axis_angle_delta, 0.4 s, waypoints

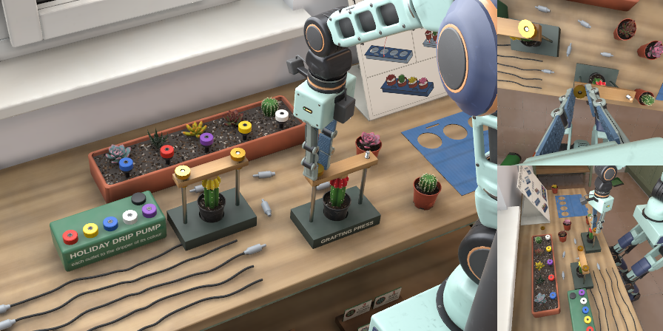R 410 70 178, 1 1 -100, 38 -92 0, 25. Base. Camera -477 704 1183, 64 -36 -68, -47 -88 2

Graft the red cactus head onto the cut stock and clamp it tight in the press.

position: 0.0 0.0 -0.1; rotation: 0.02 0.01 -1.00 9.4; gripper: 1.6
base: 0.0 0.0 0.0
